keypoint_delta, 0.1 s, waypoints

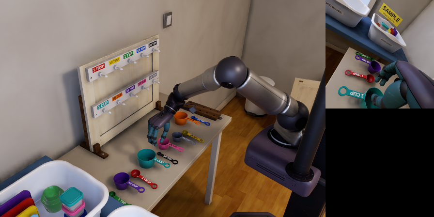R -12 760 964, -13 98 -15, -74 -20 -64, 26, tips 15 26 124, 24 67 125, 6 67 126, -10 40 67, -21 39 60. Base. Camera 904, 1 52 85, 100 -1 0

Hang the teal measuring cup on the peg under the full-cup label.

R483545466528496548536514525t500501500i499500500m500501500r500500500l500499499 B500500500
